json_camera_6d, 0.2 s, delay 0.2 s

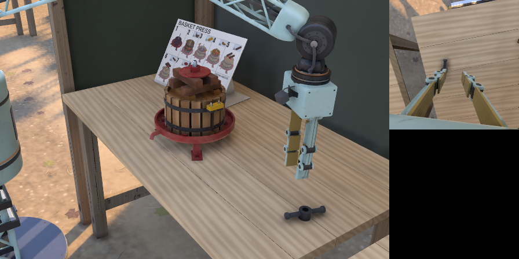R 267 89 1164, -2 88 48, -25 -47 85, 52. Camera 1531, 0 -88 -47
{"arm": {"position": [0.267, 0.089, 1.164], "rotation": [-0.968, 0.103, -0.228, -0.250, -0.468, 0.848], "gripper": 0.052}}

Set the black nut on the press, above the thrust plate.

{"arm": {"position": [0.294, 0.160, 1.159], "rotation": [-0.963, 0.125, -0.239, -0.270, -0.454, 0.849], "gripper": 0.052}}
